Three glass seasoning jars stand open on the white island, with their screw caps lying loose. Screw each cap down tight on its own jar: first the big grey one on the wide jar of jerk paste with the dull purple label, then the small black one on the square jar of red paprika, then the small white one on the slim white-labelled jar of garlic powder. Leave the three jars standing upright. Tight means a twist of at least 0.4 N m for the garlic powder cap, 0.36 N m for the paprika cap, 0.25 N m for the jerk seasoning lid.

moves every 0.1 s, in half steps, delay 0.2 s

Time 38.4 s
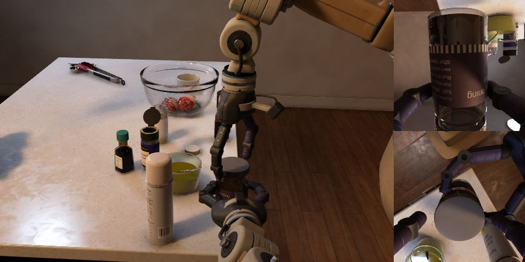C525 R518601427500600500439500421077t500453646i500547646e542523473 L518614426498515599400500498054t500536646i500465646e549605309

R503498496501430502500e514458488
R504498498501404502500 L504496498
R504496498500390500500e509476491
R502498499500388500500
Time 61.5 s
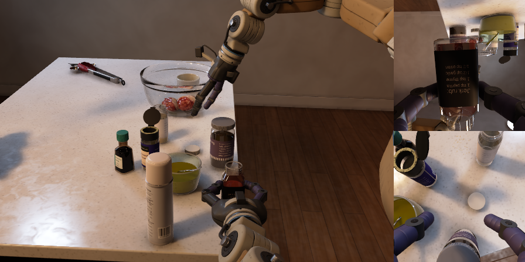C525 R504608513458590509543511589059t500462646i500537647e585536516 L518614427498515599400500498035t500525645i500474646e549605309

R548522631503510485500
R557524626502510483500
R559534618501510481500
R547562591503508485500
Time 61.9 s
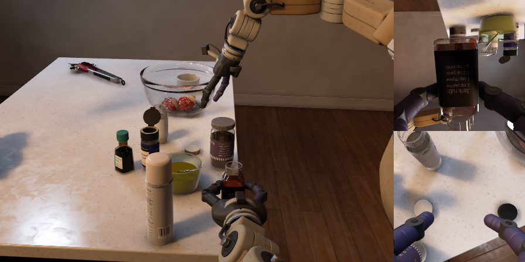C525 R512614541466593513550506586059t500462646i500537647e587540517 L518614427498515599400500498035t500525645i500474646e549605309

R532586560503506489500
R518582529
R507560508
R500528496500500500500
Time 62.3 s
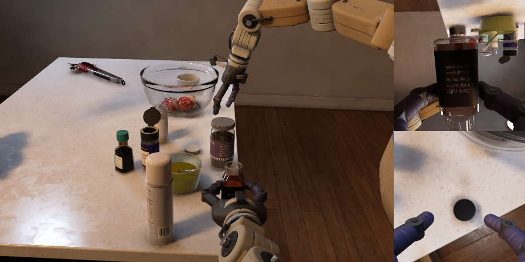C525 R522629559477596515555500584059t500462646i500537647e580543515 L518614426498515599400500498035t500525645i500474646e549605309

hold
hold
hold
hold
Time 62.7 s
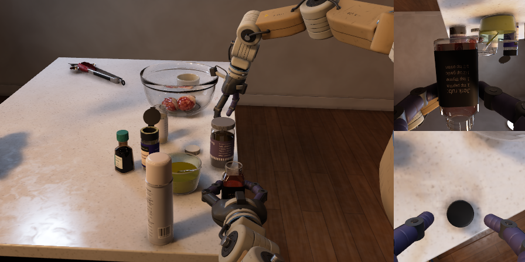C525 R522635560477596515555500584059t500462646i500537647e577548514 L518614426498515599400500498035t500525645i500474646e549605309

hold
R502494495
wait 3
R504502498
R504510498
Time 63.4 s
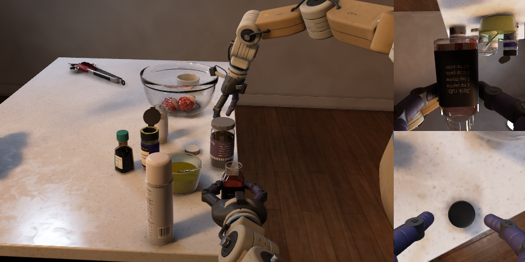C525 R521635559477596515555500584059t500462646i500537647e577547514 L518614426498515599400500498035t500525645i500474646e549605309

R504520500503500501500
R504526500
R504524500
R504514498
